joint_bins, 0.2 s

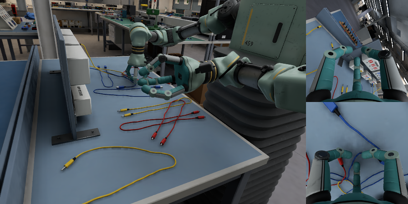R joints 31 61 -32 112 -157 126 168, 407 -395 18, 0 0 -100, 100 4 0, 26, tips 0 -21 132, 18 10 132, -19 10 132. L joints 79 30 -104 130 24 -115 -43, 568 68 215, 99 -13 -10, 10 -2 99, 26, tips 0 21 147, 18 -11 147, -19 -11 147. Torso joints 400. Base. Camera 749 468 384, -41 -79 -46, -90 42 8

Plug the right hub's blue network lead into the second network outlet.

141 132 125 132 131 140 125 48 128 128 128 128 128 128 128 128 128 128 128 128 128 128 128 128 48 128 128 128 128 128 128 128 128 128 128 128 128 128
